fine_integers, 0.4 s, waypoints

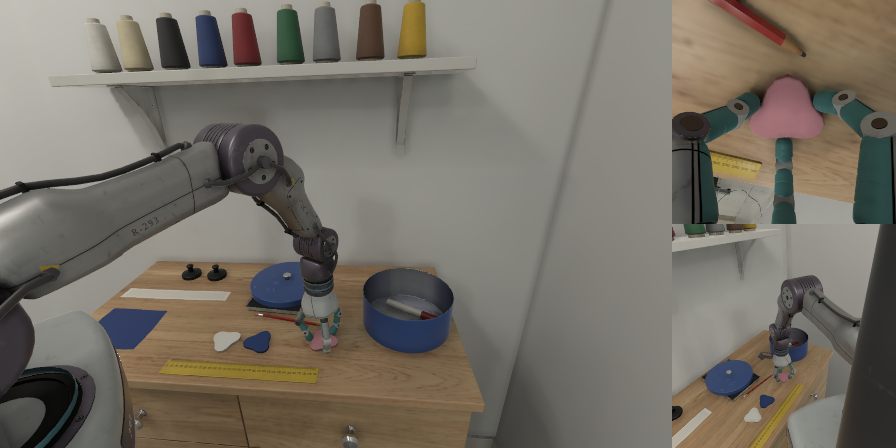R 473 116 12, 0 0 -100, 60 -80 0, 45, tips 0 -27 123, 27 16 123, -25 14 123. Camera 184 -310 494, 57 72 -39, 77 -63 -3
47322,11632,1241,29815,9861,-49,4492,0,-2740,12307,2728,1575,12257,-2475,1429,12274

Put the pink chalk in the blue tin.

55245,8220,11954,30190,6775,4323,3019,0,-2270,12174,2222,1271,12134,-2000,1143,12140
